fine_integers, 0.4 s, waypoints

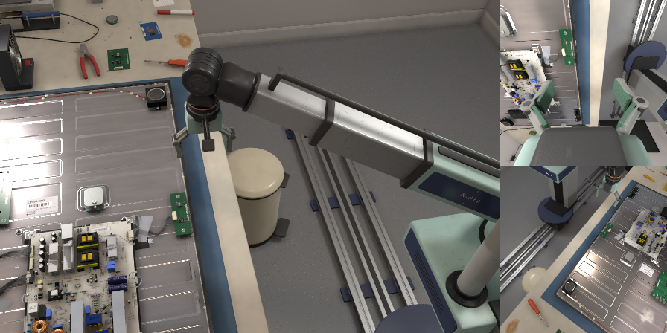R 307 694 1071, 0 1 -100, 0 -100 -1, 96. Camera -496 793 1976, 63 -16 -76, -20 -98 4
30688,69402,107089,-31310,34,-33,9598

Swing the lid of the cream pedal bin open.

35033,63733,100179,-30050,795,-481,8400
